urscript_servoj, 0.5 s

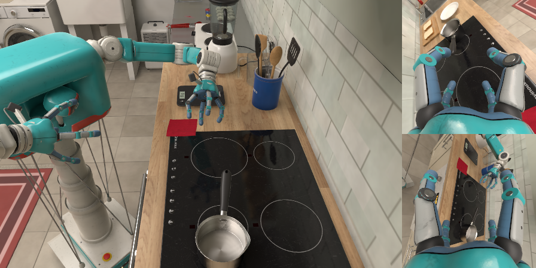R joints 67 38 -19 93 114 -87 40, 441 -78 320, -17 85 -49, 91 33 25, 126, tips 0 -73 123, 72 0 123, 0 72 123, -72 0 123. L joints 29 70 -11 106 -79 57 -100, 514 312 185, 52 -66 -53, -67 -71 22, 85, tips 0 49 124, 49 0 123, 0 -49 123, -49 0 123. Torso joints 477. Camera 1067 -278 801, -53 55 -65, 73 69 -1
servoj([1.1647, 0.6710, -0.3265, 1.6173, 1.9922, -1.5256, 0.6951]) # right
rq_move(0) # right
set_thumb([0.000, -0.073, 0.123]) # right
set_index([0.072, 0.000, 0.123]) # right
set_middle([0.000, 0.072, 0.123]) # right
set_ring([-0.072, 0.000, 0.123]) # right
servoj([0.5067, 1.2255, -0.1888, 1.8578, -1.3727, 0.9894, -1.7426]) # left
rq_move(83) # left
set_thumb([0.000, 0.049, 0.124]) # left
set_index([0.049, 0.000, 0.123]) # left
set_middle([0.000, -0.049, 0.123]) # left
set_ring([-0.049, 0.000, 0.123]) # left
set_torso([0.477])

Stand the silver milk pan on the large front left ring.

servoj([1.1648, 0.6704, -0.3264, 1.6168, 1.9930, -1.5262, 0.6947]) # right
servoj([1.0658, 0.9705, -0.6115, 1.4724, -1.6632, 1.2226, -1.4774]) # left
rq_move(82) # left
